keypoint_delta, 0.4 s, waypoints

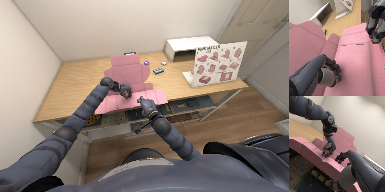R -17 530 291, -24 89 40, -29 -46 84, 63, tips 15 8 125, 24 86 125, 7 86 125, -10 40 66, -21 39 59. L -125 595 419, 2 99 -10, -65 -7 -76, 6, tips 15 -37 124, 24 -58 126, 6 -56 125, -10 -40 66, -22 -39 60. Base. Head -10 55. Camera 1413, 0 81 58, 100 0 0

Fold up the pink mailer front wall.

R492493525536504488518513496t500500500i500500500m500500500r500500500l500500500 L499518501489497484505500503t500500500i500500501m503476507r500500500l500500500 B500500500
